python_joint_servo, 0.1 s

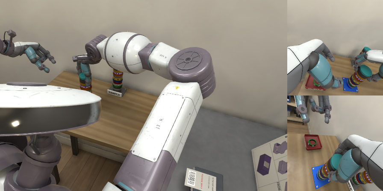R joints 151 0 -107 89 101 -40 27, 651 363 173, -2 1 -100, 44 90 0, 49, tips 22 21 153, 30 90 155, 6 90 154. L joints -23 68 79 126 88 -58 65, 567 508 231, 36 -61 -71, -84 -54 4, 44, tips 22 -14 153, 21 -102 155, 8 -54 92. Torso joints 292. Camera 16 -301 792, 71 36 -61, 53 -84 12
right.servo_j([2.633, -0.004, -1.868, 1.558, 1.766, -0.696, 0.480])
right.gripper.move(0.049)
right.move_thumb(0.022, 0.021, 0.153)
right.move_index(0.030, 0.090, 0.155)
right.move_middle(0.006, 0.090, 0.154)
left.servo_j([-0.404, 1.191, 1.376, 2.198, 1.532, -1.005, 1.141])
left.gripper.move(0.044)
left.move_thumb(0.022, -0.014, 0.153)
left.move_index(0.021, -0.102, 0.155)
left.move_middle(0.008, -0.054, 0.092)
torso.move(0.292)

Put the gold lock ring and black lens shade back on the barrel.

right.servo_j([2.703, -0.043, -1.915, 1.602, 1.577, -0.751, 0.933])
right.gripper.move(0.034)
right.move_thumb(0.023, 0.046, 0.148)
right.move_index(0.029, 0.074, 0.151)
right.move_middle(0.006, 0.083, 0.152)
left.servo_j([-0.404, 1.195, 1.376, 2.197, 1.529, -1.005, 1.144])
left.move_thumb(0.021, -0.014, 0.153)
